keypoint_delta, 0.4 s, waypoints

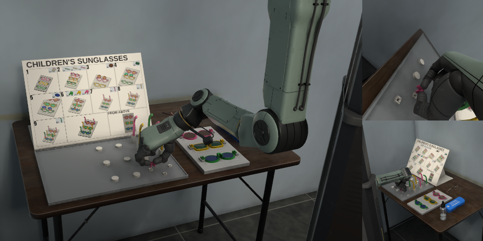R -57 692 1128, -23 94 24, -91 -12 -41, 0, tips 23 41 129, 25 68 131, 8 53 81, -13 49 72. Base. Camera 722, 3 43 90, 100 -6 0

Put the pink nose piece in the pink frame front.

R502491495496499498504500502t500507497i501494496m500501496r500501496 B500500500
